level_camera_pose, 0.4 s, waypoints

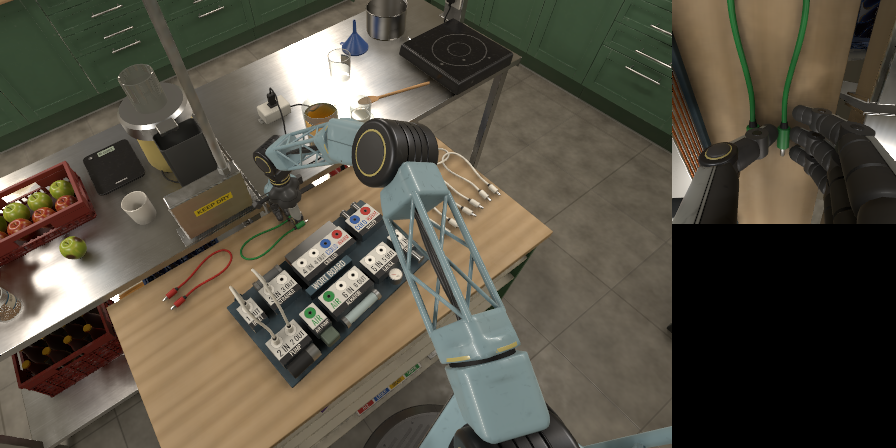R -220 1062 751, 0 100 0, -58 0 82, 14, tips 0 -20 177, 30 19 178, 0 17 178, -30 19 178. Base. Camera 1087, -6 83 55, 100 7 0
R445765438500600500442500582014t500500500i500500500m500500500r500500500 B500500500

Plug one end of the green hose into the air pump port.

R445766438500600500442500582010t500500494i500499500m500496498
